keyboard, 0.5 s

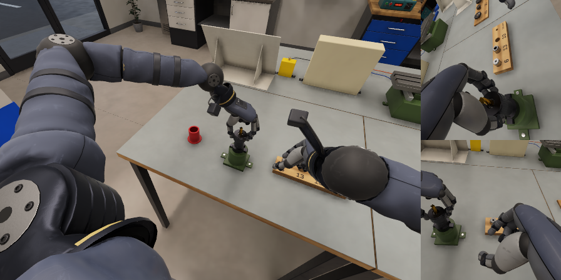R 181 390 295, -39 86 32, 69 5 73, 19, tips 15 23 124, 15 70 125, 7 43 74, -10 40 66, -21 39 60. L 101 453 447, 0 100 2, -100 0 9, 35, tips 16 -18 125, 25 -68 126, 6 -69 126, -10 -43 56, -22 -42 51. Base. Camera 1453, 0 73 68, 100 0 0

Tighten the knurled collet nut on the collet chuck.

L> a1 s1 k1 e50 x15
